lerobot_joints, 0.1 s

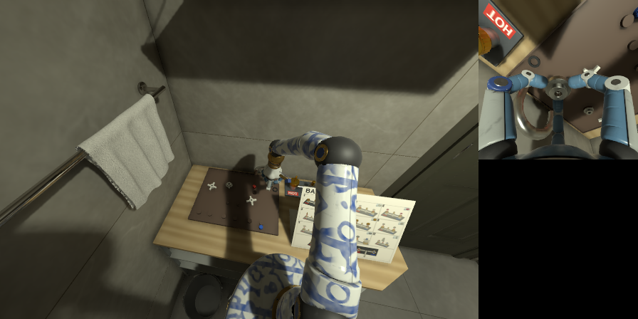R joints 5 49 24 88 -24 48 -84, 573 101 115, -1 1 -100, -36 93 1, 34, tips 0 -26 132, 22 12 132, -21 12 132. Torso joints 526. Base. Camera 20 166 833, 70 13 -71, 18 -98 0
{"j1.pos": 5.0, "j2.pos": 49.2, "j3.pos": 23.6, "j4.pos": 88.5, "j5.pos": -23.6, "j6.pos": 47.6, "j7.pos": -83.7, "grip.pos": 24, "thumb_x.pos": 0.0, "thumb_y.pos": -26.2, "thumb_z.pos": 132.2, "index_x.pos": 22.0, "index_y.pos": 12.3, "index_z.pos": 132.1, "middle_x.pos": -21.0, "middle_y.pos": 12.0, "middle_z.pos": 132.2, "t1.pos": 526.0, "forward.pos": 0.0, "left.pos": 0.0, "turn_left.pos": 0.0}

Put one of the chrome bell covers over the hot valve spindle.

{"j1.pos": 10.0, "j2.pos": 50.9, "j3.pos": 23.7, "j4.pos": 82.1, "j5.pos": -22.7, "j6.pos": 52.1, "j7.pos": -89.1, "grip.pos": 14, "thumb_x.pos": 0.0, "thumb_y.pos": -24.0, "thumb_z.pos": 131.2, "index_x.pos": 18.0, "index_y.pos": 10.2, "index_z.pos": 130.3, "middle_x.pos": -17.7, "middle_y.pos": 10.1, "middle_z.pos": 130.7, "t1.pos": 526.0, "forward.pos": 0.0, "left.pos": 0.0, "turn_left.pos": 0.0}
